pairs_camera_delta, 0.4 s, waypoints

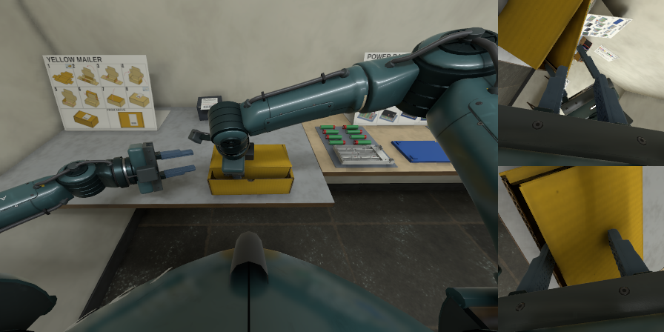R -31 -5 477, 2 30 95, 2 -95 30, 64. L -157 -14 435, 87 -19 45, 1 -91 -40, 33. Base. Head 0 46. Camera 436, 0 -70 -72

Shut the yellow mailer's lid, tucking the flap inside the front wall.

R: position x=+2 y=-3 z=-6 rotation rx=-18.9 ry=-1.4 rz=-1.7 grip=+13 | L: position x=-2 y=+0 z=+0 rotation rx=-0.1 ry=+0.2 rz=+0.0 | base forward=+0 left=+0 turn_left=+0.0
